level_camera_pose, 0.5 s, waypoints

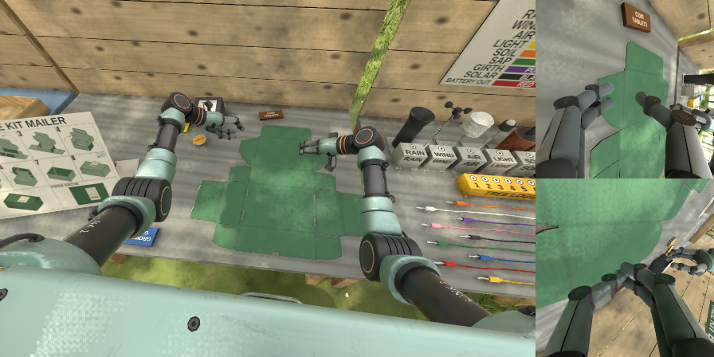R 131 589 516, -68 61 41, -73 -63 -25, 0, tips 0 -6 144, 12 2 146, -12 2 146. L -120 576 603, 67 68 29, 73 -68 -9, 30, tips 0 24 145, 12 -23 147, -12 -23 147. Base. Head 7 56. Camera 660, 0 83 55, 100 0 0
R533647379432561541427437475000t500500500i500500500m500500500 L470644401567568529573432491030t500500500i500500500m500500500 B500500500 E500500

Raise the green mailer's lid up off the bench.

R531656378432561540427436474000i500499500m500499500 L468650399567568530573432492029m500499500 E499500
